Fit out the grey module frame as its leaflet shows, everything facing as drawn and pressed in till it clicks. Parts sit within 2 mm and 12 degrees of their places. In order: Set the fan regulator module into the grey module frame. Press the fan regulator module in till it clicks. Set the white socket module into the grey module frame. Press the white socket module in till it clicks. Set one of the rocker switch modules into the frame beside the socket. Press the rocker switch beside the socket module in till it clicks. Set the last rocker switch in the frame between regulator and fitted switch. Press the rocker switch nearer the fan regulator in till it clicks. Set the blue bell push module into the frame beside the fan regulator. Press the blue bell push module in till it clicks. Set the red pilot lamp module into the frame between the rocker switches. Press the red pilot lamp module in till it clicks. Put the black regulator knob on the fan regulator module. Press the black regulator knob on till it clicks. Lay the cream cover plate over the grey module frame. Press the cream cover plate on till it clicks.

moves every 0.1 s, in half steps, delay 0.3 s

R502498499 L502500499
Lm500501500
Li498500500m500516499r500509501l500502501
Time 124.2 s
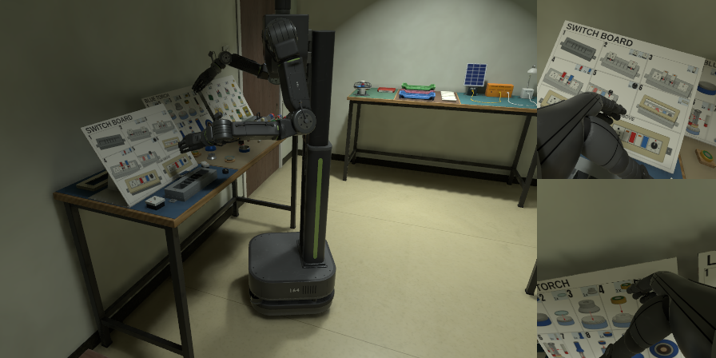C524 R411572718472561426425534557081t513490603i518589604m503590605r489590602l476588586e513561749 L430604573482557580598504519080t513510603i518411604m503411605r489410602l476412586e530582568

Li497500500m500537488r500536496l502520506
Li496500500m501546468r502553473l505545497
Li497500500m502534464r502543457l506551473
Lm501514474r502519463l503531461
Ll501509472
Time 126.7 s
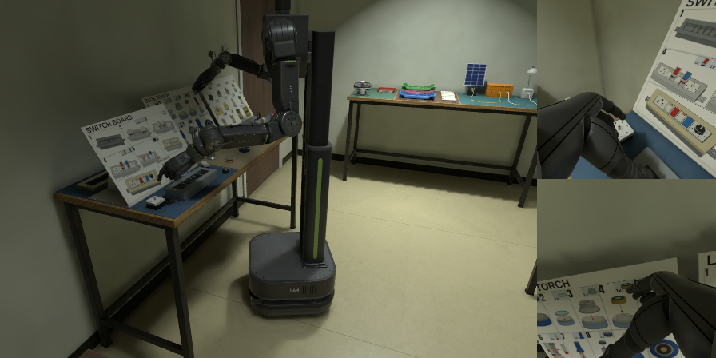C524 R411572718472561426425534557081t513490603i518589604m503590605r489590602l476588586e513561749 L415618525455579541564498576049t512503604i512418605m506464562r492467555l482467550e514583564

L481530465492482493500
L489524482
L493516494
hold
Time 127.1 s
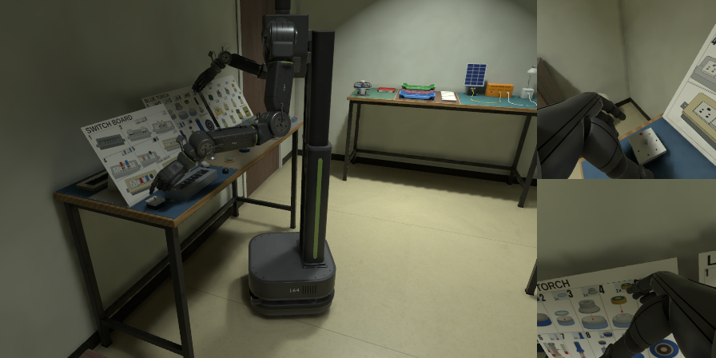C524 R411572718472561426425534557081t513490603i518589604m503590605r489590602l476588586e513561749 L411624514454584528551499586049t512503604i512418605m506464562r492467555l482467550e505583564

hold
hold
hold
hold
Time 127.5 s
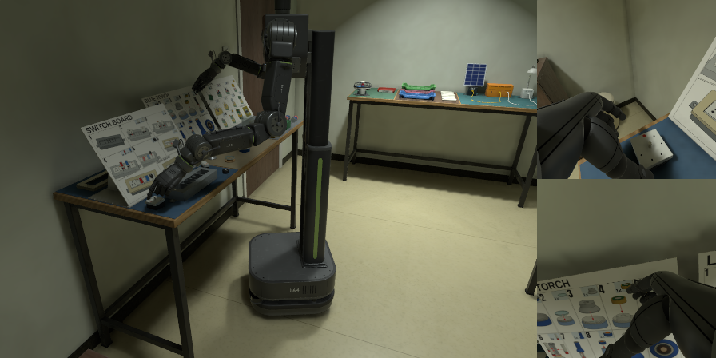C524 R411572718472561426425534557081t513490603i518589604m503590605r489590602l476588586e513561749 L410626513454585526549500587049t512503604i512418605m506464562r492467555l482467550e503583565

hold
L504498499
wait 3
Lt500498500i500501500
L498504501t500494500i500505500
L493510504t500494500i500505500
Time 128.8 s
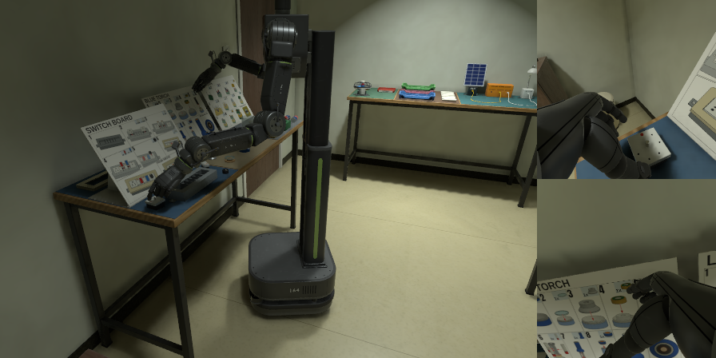C524 R411572718472561426425534557081t513490603i518589604m503590605r489590602l476588586e513561749 L408629514454585526549500587038t513495604i512426605m506464562r492467555l482467550e501583565

L489520507t500496500i500505500
L495510503t500496500i500505500
Lt500500501i500505500
Lt501500500i500501500
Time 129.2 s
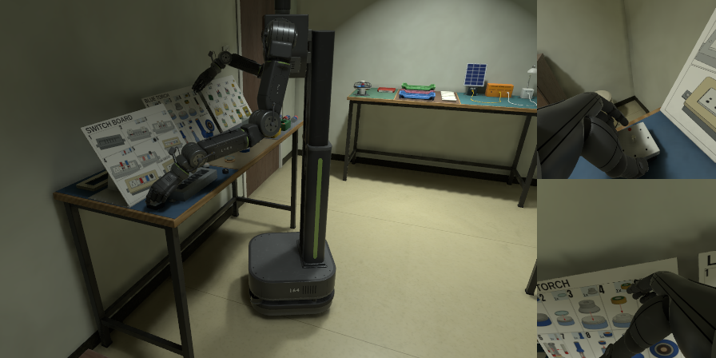C524 R411572718472561426425534557081t513490603i518589604m503590605r489590602l476588586e513561749 L405634516454585526549500587030t512491604i512432605m506464562r492467555l482467550e497582566

Lt501491499i501507499m500500499r500499499l501500499
L502500501t501483498i502514498m500500497r500500498l501500498
Lt501479496i502519496r500500497
Lm500500497l500500498
Lt501479496i502520495m500500497r500500498l500500498
Lr500500498
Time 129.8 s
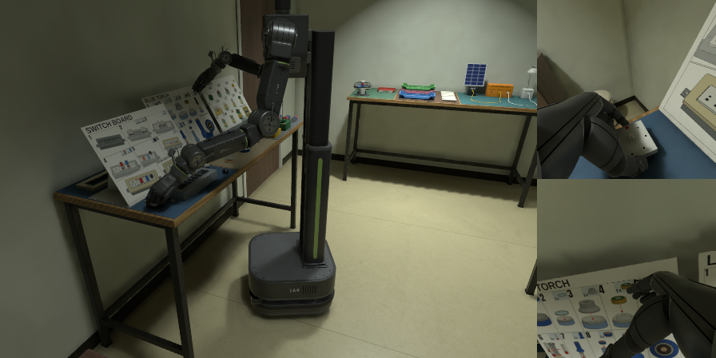C524 R411572718472561426425534557081t513490603i518589604m503590605r489590602l476588586e513561749 L404635516454585526549500587026t513488604i513435605m506464560r492466554l482467549e497582566

Lm500500497r500500498l501499498
hold
Li502520496m500500497r500500498l500500498
L502496501
L502490501
L502472499m500499499r500499498l500499499
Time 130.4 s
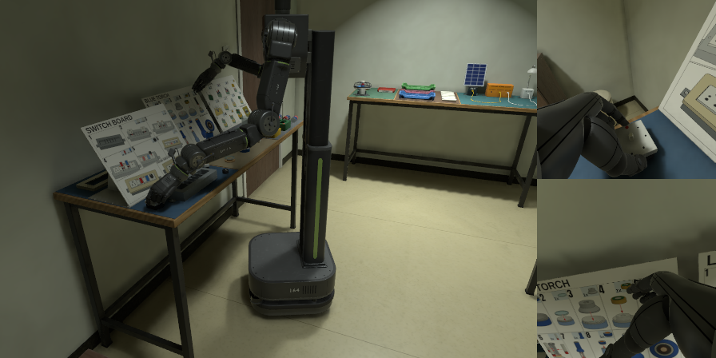C524 R411572718472561426425534557081t513490603i518589604m503590605r489590602l476588586e513561749 L404635516454585526549500587026t513488604i513435605m506464556r492467551l483466545e497582566

L502450499e517500491
L503432503500504500500
L507422511500508500500
L513428520500518500500
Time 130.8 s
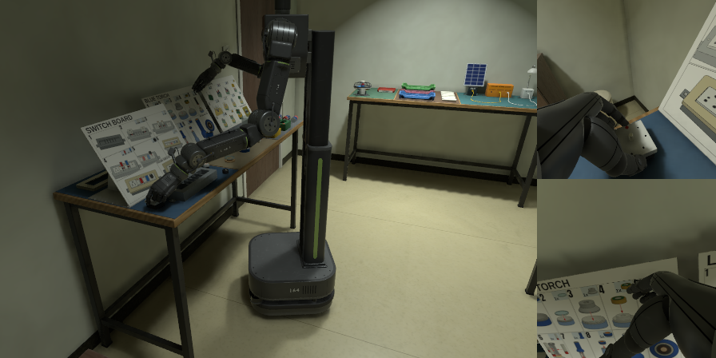C524 R411572718472561426425534557081t513490603i518589604m503590605r489590602l476588586e513561749 L404633516454585526549500587026t512488604i513435605m506463553r492466548l482466544e498582566

L519444533500526500500r500499499l500499499
L524464545500536500500
L530482555502544501500
L533492558502548501500
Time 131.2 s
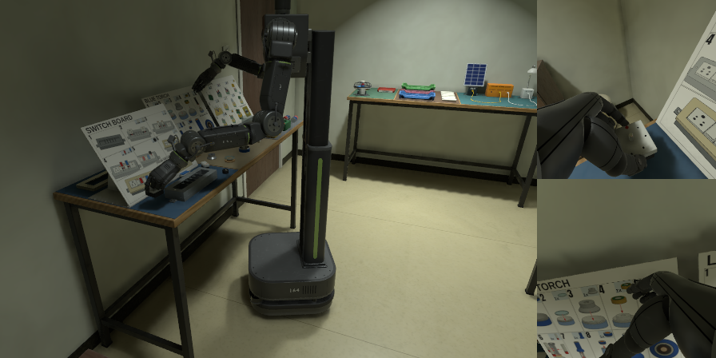C524 R411572718472561426425534557081t513490603i518589604m503590605r489590602l476588586e513561749 L405622518455585527552500586026t512488604i513435605m506463553r492466548l482466543e501582565

L534500560502550501500
L534500560502550501500
L534500562502550501500
L534500562502550501500
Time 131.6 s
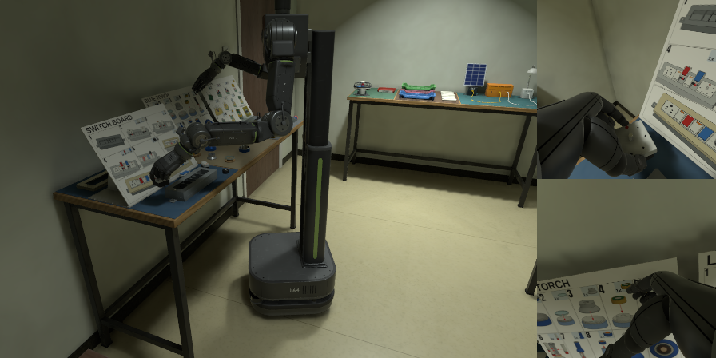C524 R411572718472561426425534557081t513490603i518589604m503590605r489590602l476588586e513561749 L410618527463585537572500570026t512488604i513435605m506463553r492465547l482465543e511581559

L536502563502550501500
L536502563502550501500
L534500562502550501500
L534500562502550501500
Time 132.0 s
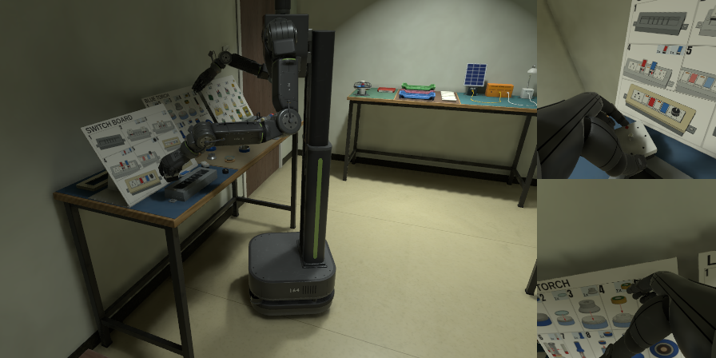C524 R411572718472561426425534557081t513490603i518589604m503590605r489590602l476588586e513561749 L416618538476585546588500547026t512488604i513435605m506463553r492465547l482465543e518579554

L534500562502550501500
L534500562502550501500
L534500562500550500500
L534500562500550500500
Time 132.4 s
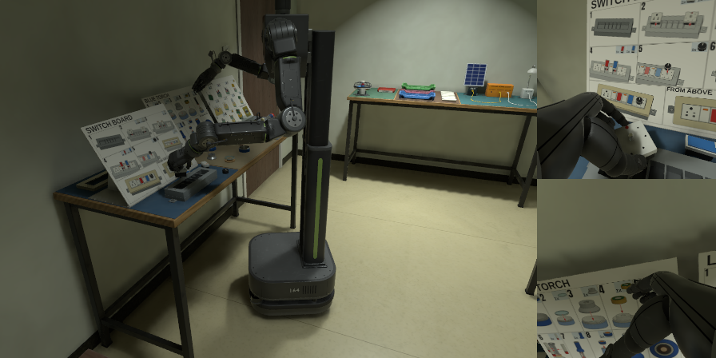C524 R411572718472561426425534557081t513490603i518589604m503590605r489590602l476588586e513561749 L422618549489585552598500521026t512488604i513435605m506463553r492465547l482465543e520577551

L533500564500550500500
L534502562502548501500
L531502559502544501500
L527506550502538501500
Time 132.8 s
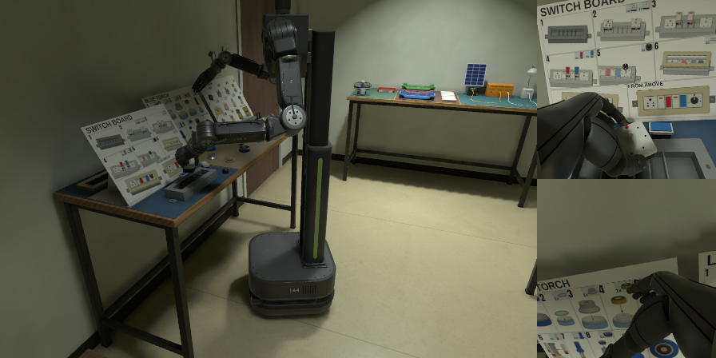C524 R411572718472561426425534557081t513490603i518589604m503590605r489590602l476588586e513561749 L427618559504585552600500493026t512488604i513435605m506463553r492465547l482465543e521576548

L520508539502530501500
L515510525502522501500e491494487
L508510515e492490483
L505508506500506500500e497490482
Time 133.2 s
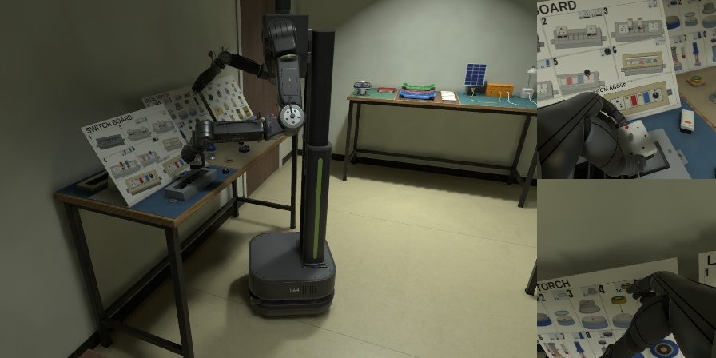C524 R411572718472561426425534557081t513490603i518589604m503590605r489590602l476588586e513561749 L432619569517585550595500469026t512488604i513435605m506463553r492465547l482465543e519575547

hold
hold
hold
L502502501
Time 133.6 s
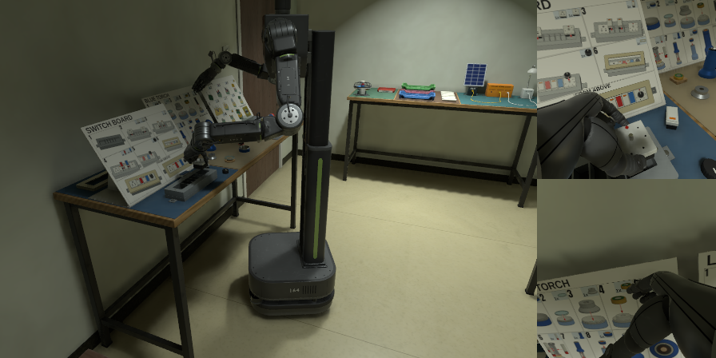C524 R411572718472561426425534557081t513490603i518589604m503590605r489590602l476588586e513561749 L434621571520585549592500462026t512488604i513435605m506463553r492465547l482465543e518574545

L504504501
L506510502500498500500t503479496r499499500
L506516502
L506520502
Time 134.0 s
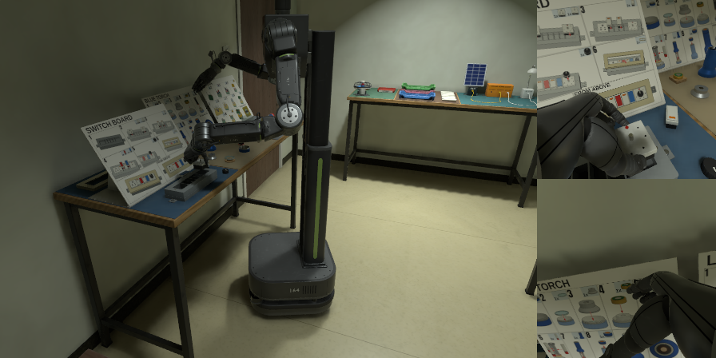C524 R411572718472561426425534557081t513490603i518589604m503590605r489590602l476588586e513561749 L434621572520585549592500461026t512488604i513435605m506463553r492465547l482465543e518574545

L504522501
L502520501
L502518501
L502512501
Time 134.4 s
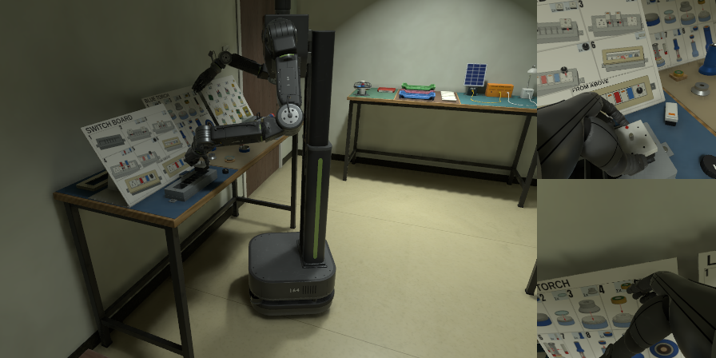C524 R411572718472561426425534557081t513490603i518589604m503590605r489590602l476588586e513561749 L434624572520585549593500462026t513488604i513435605m506463553r491464547l482465543e519575546

L502508499
hold
hold
hold
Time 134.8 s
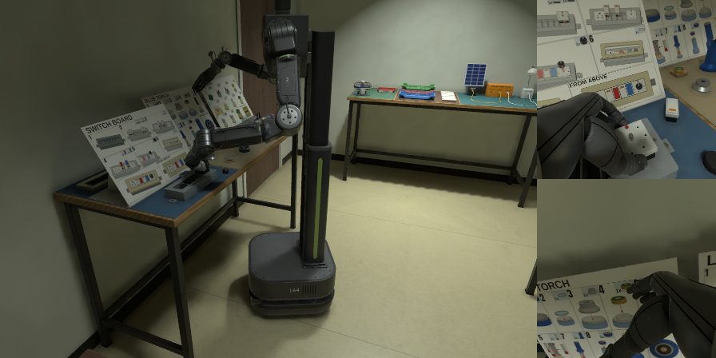C524 R411572718472561426425534557081t513490603i518589604m503590605r489590602l476588586e513561749 L434627572520585549593500462026t513488604i513435605m506463553r491464547l482465543e518575547

L502500501
Lt500480496
hold
L502504501t500490499i501510499
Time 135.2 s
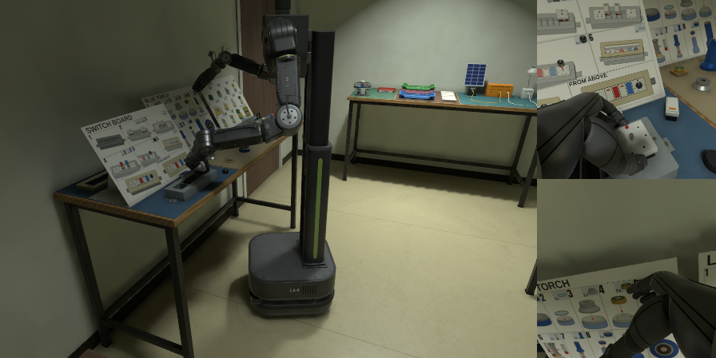C524 R411572718472561426425534557081t513490603i518589604m503590605r489590602l476588586e513561749 L434627572520585549593500462026t513488604i513435605m506463553r491464547l482465543e518575547

L502512501t501500500i500501500
L502514501t501501500i500499500
L502512499t501501500i500499500
Lt500502500i500498500
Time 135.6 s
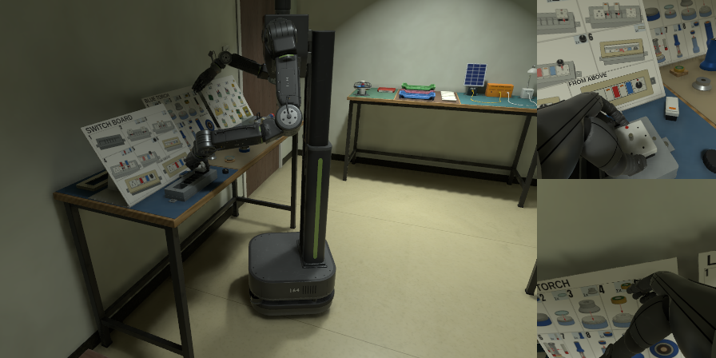C524 R411572718472561426425534557081t513490603i518589604m503590605r489590602l476588586e513561749 L434628572520585549593500462027t512488604i512434605m506463553r491464547l482465543e518576547

Lt500502500i500498500
Lt500506500i500493500m500501503r500500502l500501503
Lt500505500i500494500m500500505r500501503
L502494501t500503500m500500505r500502506l501502504
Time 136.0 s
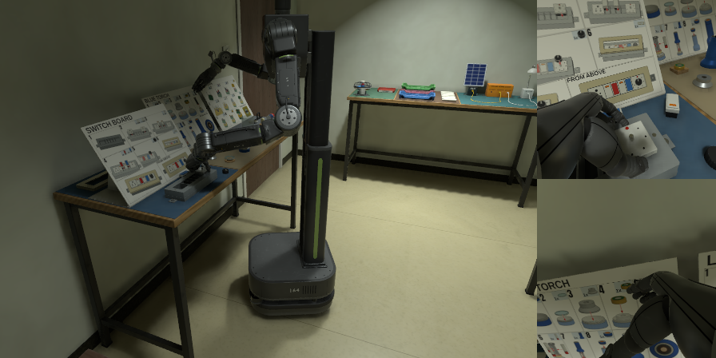C524 R411572718472561426425534557081t513490603i518589604m503590605r489590602l476588586e513561749 L435630572520585549593500462031t513491604i512432605m506463553r491464547l482465543e518576548

L502486501m500500505l500501502
L508478494m500500504r500500503l501502503
L520476483m500500503r500500502
L531480474l501501502
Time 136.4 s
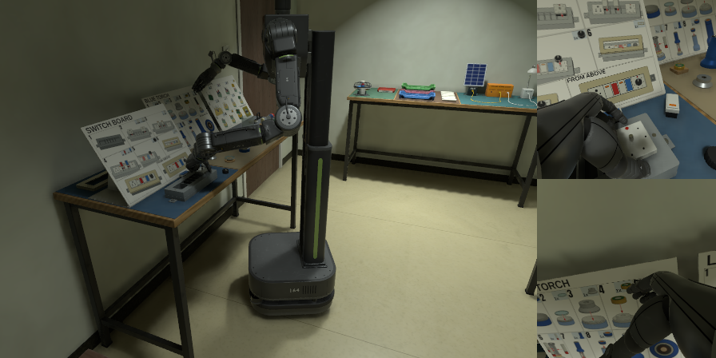C524 R411572718472561426425534557081t513490603i518589604m503590605r489590602l476588586e513561749 L435629572520585549593500462038t513495605i512426605m506463558r491466552l482466546e518576548

L536488469r500500502l500500501
L533498474m500500501
L522508483l500499501
L511518491
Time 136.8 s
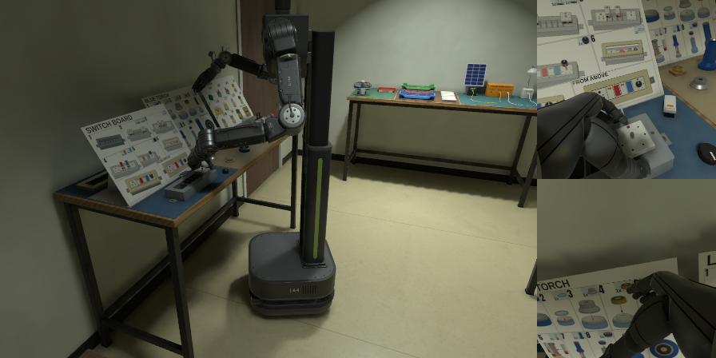C524 R411572718472561426425534557081t513490603i518589604m503590605r489590602l476588586e513561749 L438626569520585549593500462038t513496604i512426605m506463562r491466554l482468549e521574546

L505524497
L502526499
L504526499
hold
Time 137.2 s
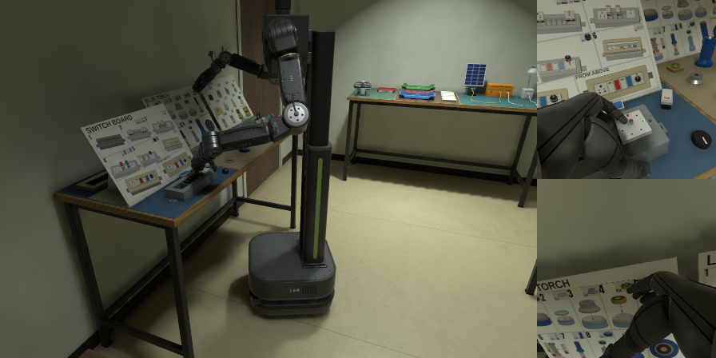C524 R411572718472561426425534557081t513490603i518589604m503590605r489590602l476588586e513561749 L441627566520585549593500462038t513496604i512426605m506463562r491466556l482467550e524573545

L504524501
L503522503
hold
Li495501500
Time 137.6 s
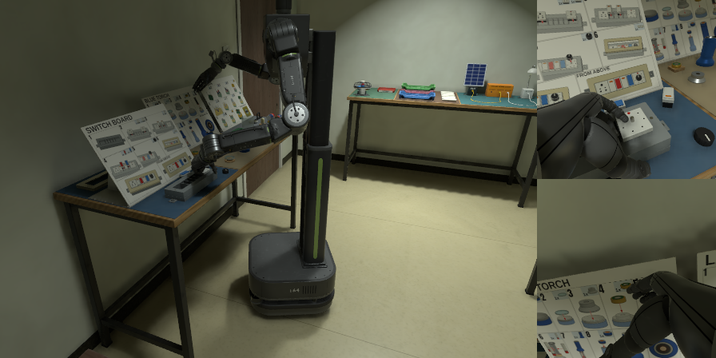C524 R412572718471561426425534557081t513490603i518589604m503590605r489590602l476588586e513561749 L441629566518585550593503463039t513496604i515425605m506463562r491466556l482467550e523574546

Li495502500
L503518505t500503500i496499500
L503506505i495498500
L503494505i495497500
L501484504i494497500
L499474502i495497500
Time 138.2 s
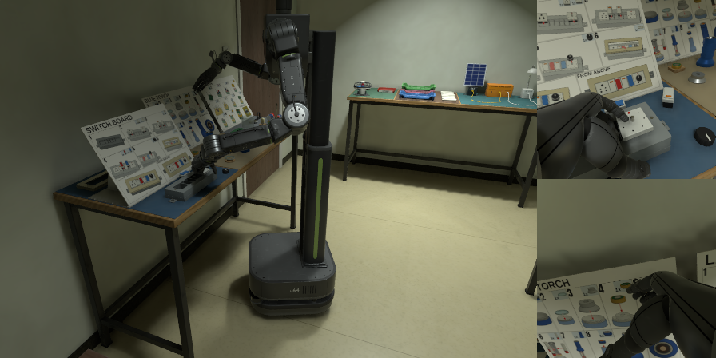C524 R412572718471561426425534557081t513490603i518589604m503590605r489590602l476588586e513561749 L441629566517585550593504463040t513497605i515425605m506463562r491466556l482467550e524574546

L500454500i498499500
L502434499i502501500
L504422499i503501500
L504422501
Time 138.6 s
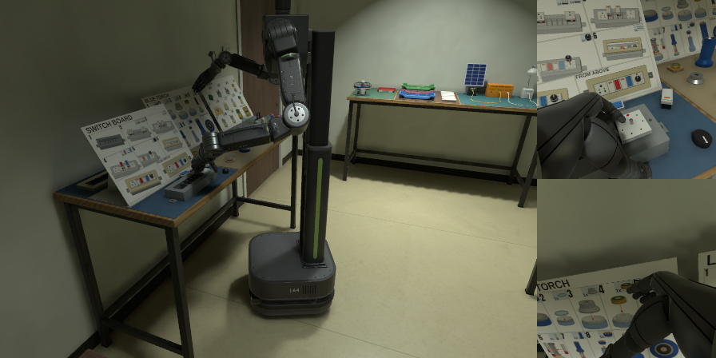C524 R411572718472561426425534557081t513490603i518589604m503590605r489590602l476588586e513561749 L441627566519585549593501462043t513499604i510422605m506463562r491466556l482467550e524573545

L502436501
L502452501
L502472501
hold
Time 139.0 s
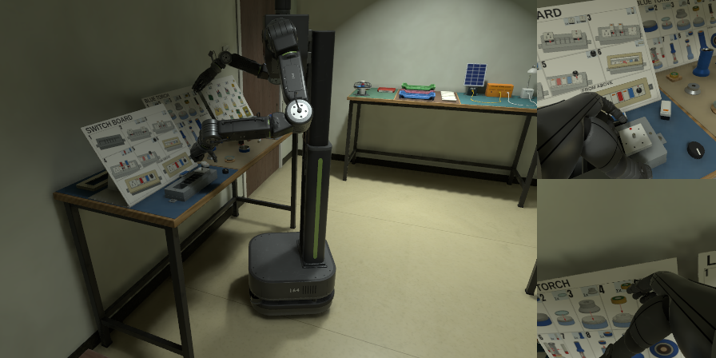C524 R411572718472561426425534557081t513490603i518589604m503590605r489590602l476588586e513561749 L441614566520585549593500462043t513499604i512423605m506463562r491466556l482467550e526569540

hold
hold
hold
R502494501 L502496501
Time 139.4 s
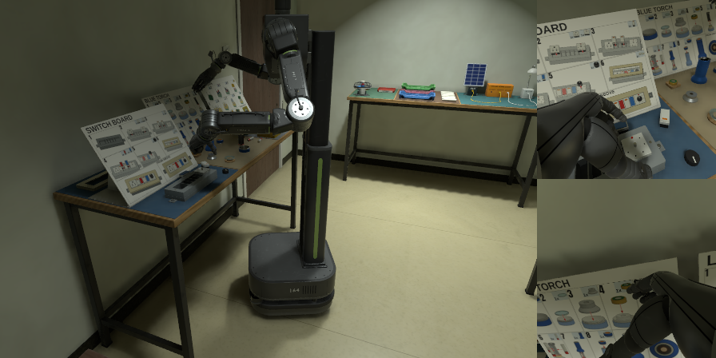C524 R411572718472561426425534557081t513490603i518589604m503590605r489590602l476588586e513561749 L441609566520585549593500462043t513499604i512422605m506463562r491466556l482467550e527568539

R502482501e500482500 L502482501e499484504
R502462501e500464500 L502464499e499466504
R502448501e500448500 L502446499e499450502
R502442499e500444500 L502442499e500446500
R502446499e501446498 L502446501e500446500
R502460499e502458499 L502462501e499458502
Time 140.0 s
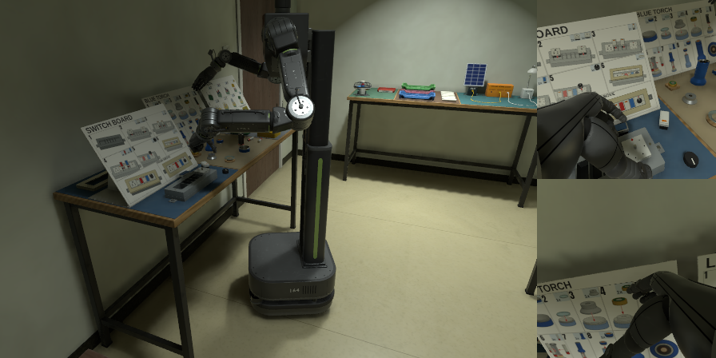C524 R411568718472561426425534557081t513490603i518589604m503590605r489590602l476588586e513557749 L441606566520585549593500462043t513499604i512422605m506463562r491466556l482467550e527564539

hold
hold
hold
hold
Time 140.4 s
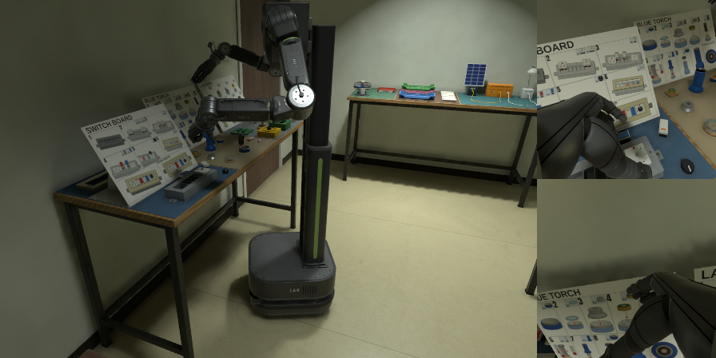C524 R411560717472561426425534557081t513490603i518589604m503590605r489590602l476588586e513549749 L441597566520585549593500462043t513499604i512422605m506463562r491466556l482467550e527557539

L502496499
L502492492499500502500
L502484480496504505500e501478475
L498474464491508508500e500456452
L496460449488512513500e496432430
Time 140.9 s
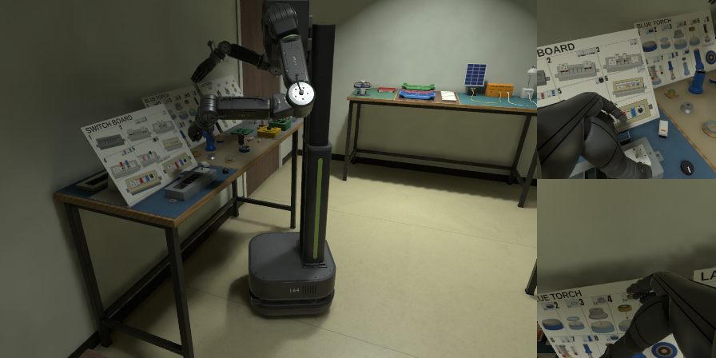C524 R411560717472561426425534557081t513490603i518589604m503590605r489590602l476588586e513549749 L441597566520585549593500462043t513499604i512422605m506463562r491466556l482467550e527556539

L491444439483514516500e491410416
L488430436482518518500e484386408
L480418440480520517500e473364407
L473410450478524517500e459344413
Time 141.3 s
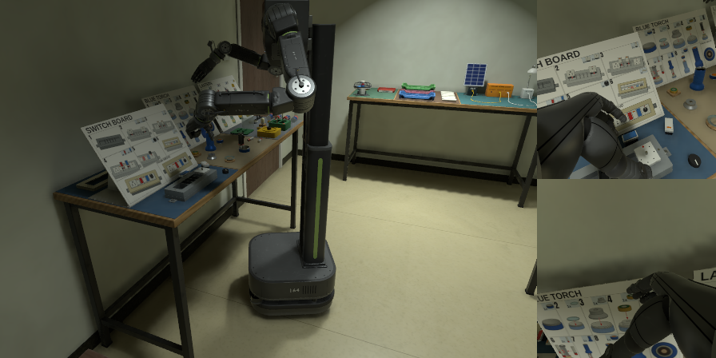C524 R411560717472561426425534557081t513490603i518589604m503590605r489590602l476588586e513549749 L440591558517589543590503457043t513499604i512422605m506463562r491466556l482467550e526547530

L467404465477524516500e444334427
L460406480477526514500e433330445
L457412496480524513500e423334463
L455422510480524511500e418340482
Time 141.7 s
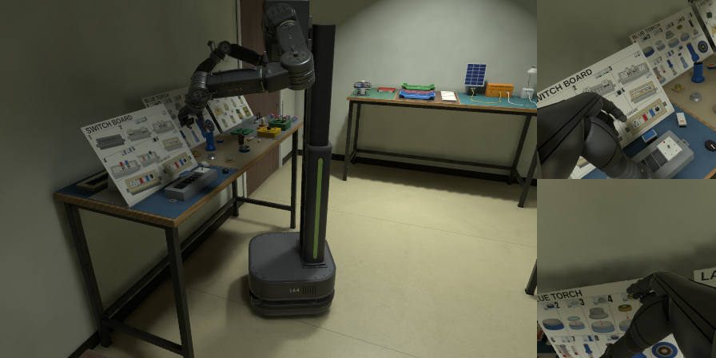C524 R411560717472561426425534557081t513490603i518589604m503590605r489590602l476588586e513549749 L436577549513595529584506445043t513499604i512422605m506463562r491466556l482467550e520523515

L456434520481520509500e421356500
L460448528483518508500e419378514
L468460530486514506500e432402519
L476472526489512503500e446426520
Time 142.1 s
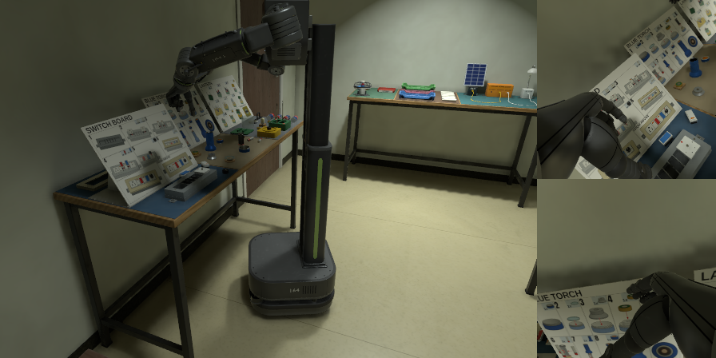C524 R411560717472561426425534557081t513490603i518589604m503590605r489590602l476588586e513549749 L429565548510598517576504435043t513499604i512422605m506463562r491466556l482467550e511502510

L486482519493508502500e466452515
hold
hold
hold
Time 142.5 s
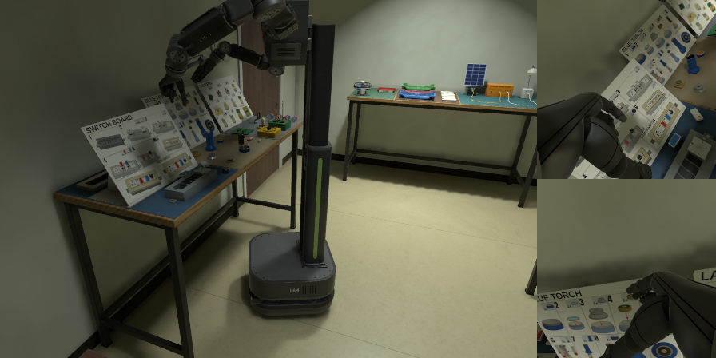C524 R411560717472561426425534557081t513490603i518589604m503590605r489590602l476588586e513549749 L423559552508599508570500429043t513499604i512422605m506463563r491466556l482467550e499484513

L502498499
hold
L502498501
hold
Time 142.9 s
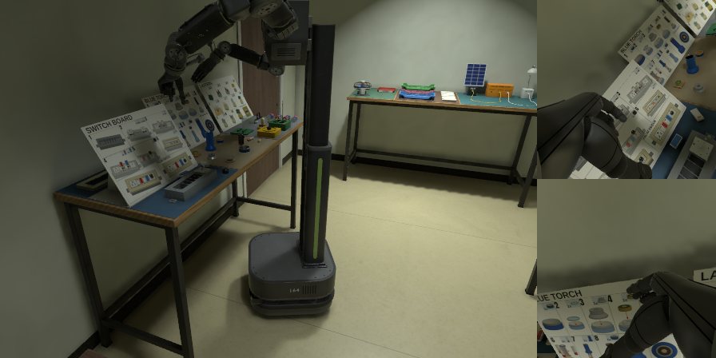C524 R411560717472561426425534557081t513490603i518589604m503590605r489590602l476588586e513549749 L423558553508599507569500428043t513499604i512422605m506463562r491466556l482467550e497481514

hold
L504498501
L503498503
hold
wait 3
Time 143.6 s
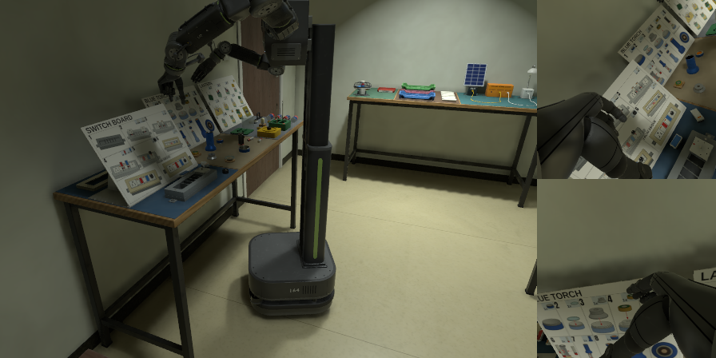C524 R411560717472561426425534557081t513490603i518589604m503590605r489590602l476588586e513549749 L423558553508599508569500428043t513499604i512422605m506463563r491466556l482467550e497481514

B500502496
B501506488
B502511478
B504516468
B505521459
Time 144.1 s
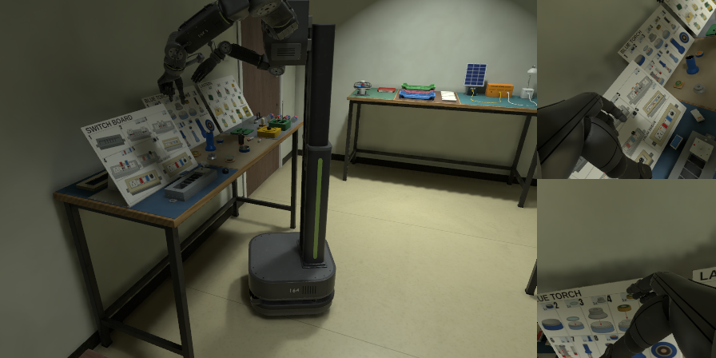C524 R412560718471561426426534558081t513490603i518589604m503590605r489590602l476588586e513549749 L422558554508599507569500427043t513499604i512422605m506463562r491466556l482467550e496481514

B506525450
B506529442
B507533434
B509536428
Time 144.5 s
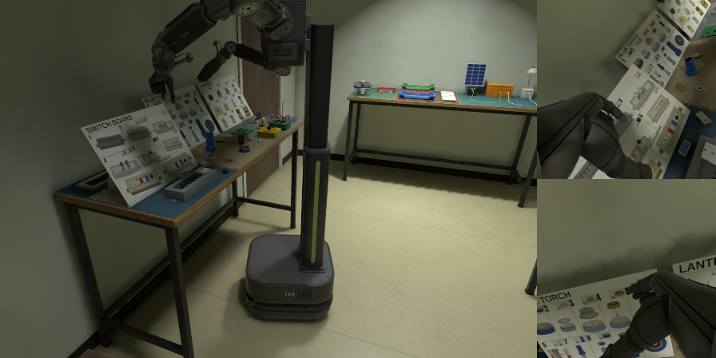C524 R420560723463561430433534566081t513490603i518589604m503590605r489590602l476588586e525549741 L411558558509599506560500420043t513499604i512422605m506463562r491466556l482467550e479481510

B510538423
B510540419
R500500500 B510541417
B511542416
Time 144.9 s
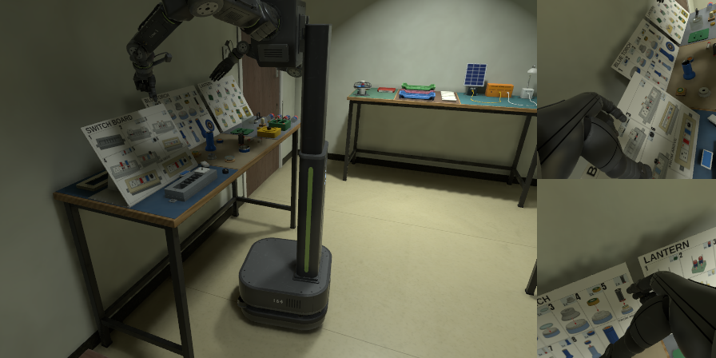C524 R436560728449561439448534578081t513490603i518589604m503590605r489590602l476588586e542549725 L393558569510599505542500409043t513499604i512422605m506463562r491466556l482467550e450481508

B511542415
B511541416
B510540419
B509538423
